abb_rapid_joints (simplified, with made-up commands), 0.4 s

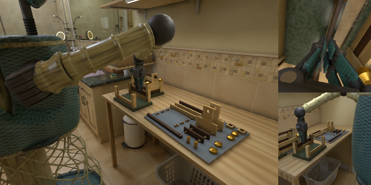R joints 111 7 69 103 -70 -70 -23, 601 189 100, -4 -2 -100, 94 35 -5, 7. Torso joints 574. Base. Camera 283 -859 491, 27 89 -36, 95 -30 -3
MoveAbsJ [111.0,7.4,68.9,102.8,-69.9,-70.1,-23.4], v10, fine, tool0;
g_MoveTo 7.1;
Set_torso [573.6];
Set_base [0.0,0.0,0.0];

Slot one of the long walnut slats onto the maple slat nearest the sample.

MoveAbsJ [110.7,7.4,68.7,102.9,-70.3,-69.9,-23.2], v20, fine, tool0;
g_MoveTo 0.0;
Set_base [0.1,0.0,0.0];
